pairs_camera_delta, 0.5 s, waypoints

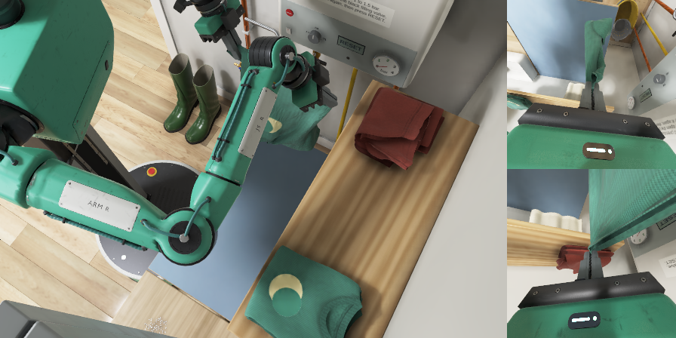R 172 -152 967, 66 30 69, -1 -91 40, 2. L -36 -277 1034, 41 62 67, 57 -75 35, 3. Base. Camera 2142, -6 -40 -91

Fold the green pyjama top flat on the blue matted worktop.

R: position x=+4 y=-5 z=+2 rotation rx=-0.1 ry=+0.2 rz=-0.2 grip=-2 | L: position x=-1 y=+0 z=-1 rotation rx=-1.1 ry=-1.0 rz=-0.6 grip=-3 | base forward=+0 left=+0 turn_left=+0.0
